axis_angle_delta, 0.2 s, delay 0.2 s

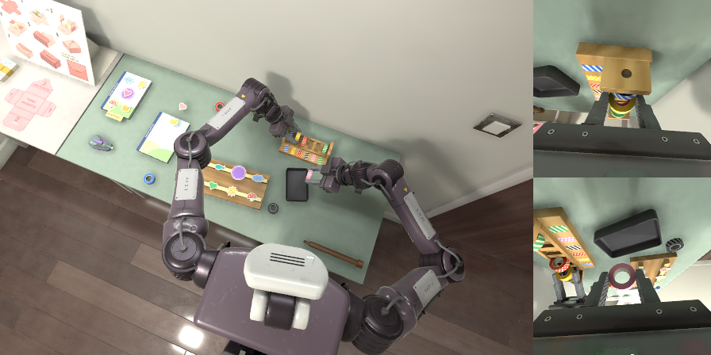R 469 -6 119, 3 67 -74, -100 4 0, 40. L 623 95 63, -3 -67 -74, 100 -4 0, 40. Base. Camera 81 33 1151, 30 10 -95, 33 -94 1

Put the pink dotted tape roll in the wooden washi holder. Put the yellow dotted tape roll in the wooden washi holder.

right position: 0.0 0.0 0.0; gripper: 3.6
left position: 0.1 0.0 -0.4; rotation: -0.70 -0.15 -0.69 0.7; gripper: 3.6
base: 0.0 0.0 0.0
